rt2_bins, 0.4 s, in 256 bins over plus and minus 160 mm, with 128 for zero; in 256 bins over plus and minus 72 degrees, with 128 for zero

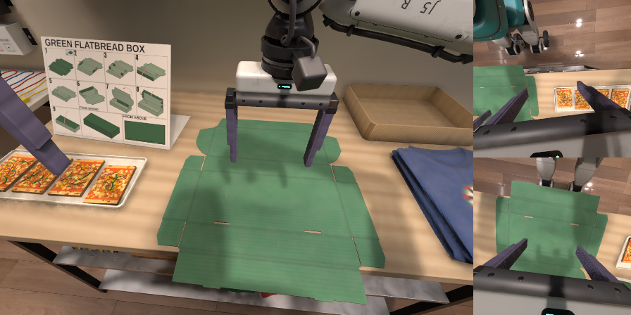R 439 -32 176, 0 0 -100, 0 100 0, 128. L 310 321 258, 1 -7 -100, -8 99 -7, 128. Base. Head 5 45. Camera 151 7 456, 70 6 -71, 9 -100 0

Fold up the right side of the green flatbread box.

0 128 128 128 128 128 128 0 135 133 114 111 129 144 0 128 128 128 128 128
